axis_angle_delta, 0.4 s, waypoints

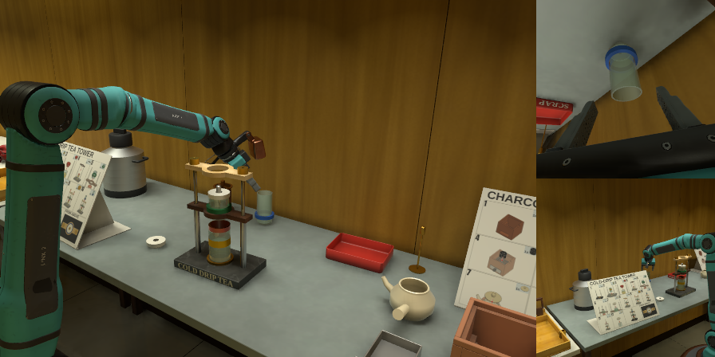R 777 -221 149, 38 -44 -82, 75 66 0, 80. Base. Camera -437 -763 610, 88 35 -32, 37 -93 1

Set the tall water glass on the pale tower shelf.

position: 3.2 -3.8 -7.2; rotation: 0.27 -0.49 0.82 0.4
base: 0.0 0.0 0.0
